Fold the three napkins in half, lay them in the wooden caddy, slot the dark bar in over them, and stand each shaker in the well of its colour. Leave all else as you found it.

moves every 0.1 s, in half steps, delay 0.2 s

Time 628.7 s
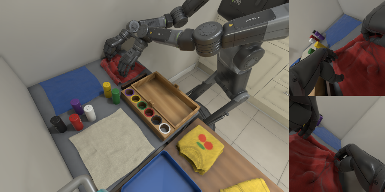C551 R464647436469591473430459441000t515549620i522559625m504557624r488554622l472556609e565605494 L490647410499600498576502565059t515491625i521416625m504416625r487415622l473413609e568574378

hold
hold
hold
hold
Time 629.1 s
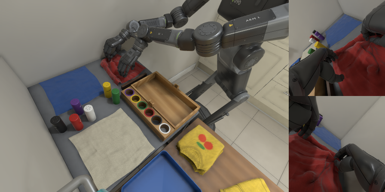C551 R464647436469591473430459441000t515549620i522559625m504557624r488554622l472556609e565605494 L490647410499600498576502565059t515491625i521416625m504416625r487415622l473413609e568574378

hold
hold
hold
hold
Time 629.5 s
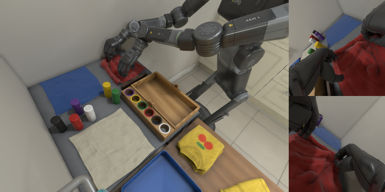C551 R464647436469591473430459441000t515549620i522559625m504557624r488554622l472556609e565605494 L490647410499600498576502565059t515491625i521416625m504416625r487415622l473413609e568574378

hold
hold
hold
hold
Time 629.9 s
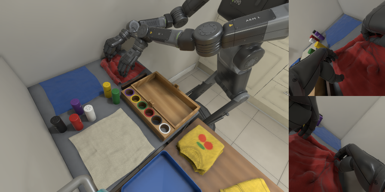C551 R464647436469591473430459441000t515549620i522559625m504557624r488554622l472556609e565605494 L490647410499600499576502565059t515491625i521416625m504416625r487415622l473413609e568574378

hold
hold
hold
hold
